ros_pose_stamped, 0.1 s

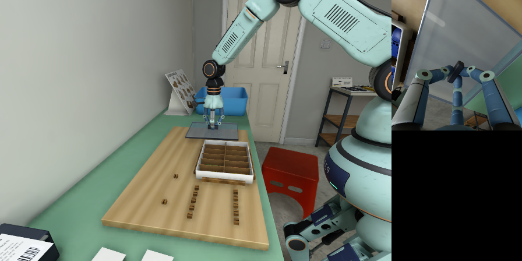R 483 -199 870, 0 0 -100, 6 -100 0, 11, tips 0 -15 146, 9 9 145, -10 8 145. Base. Camera 377 592 1181, 21 -90 -39, -97 -22 -2
pose: {position: {x: 0.4832, y: -0.1995, z: 0.8702}, orientation: {x: 1.000, y: 0.030, z: 0.000, w: 0.002}}
gripper: {position: 0.0106}
thumb: {thumb_x: 0.0000, thumb_y: -0.0146, thumb_z: 0.1460}
index: {index_x: 0.0090, index_y: 0.0085, index_z: 0.1446}
middle: {middle_x: -0.0097, middle_y: 0.0084, middle_z: 0.1446}
base: {forward: 0.0000, left: 0.0000, turn_left: 0.000}

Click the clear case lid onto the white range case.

pose: {position: {x: 0.4784, y: -0.1823, z: 0.8956}, orientation: {x: 0.996, y: 0.084, z: 0.000, w: 0.002}}
gripper: {position: 0.0166}
thumb: {thumb_x: 0.0000, thumb_y: 0.0123, thumb_z: 0.1300}
index: {index_x: -0.0150, index_y: -0.0115, index_z: 0.1236}
middle: {middle_x: 0.0144, middle_y: -0.0115, middle_z: 0.1236}
base: {forward: 0.0000, left: -0.0001, turn_left: 0.000}
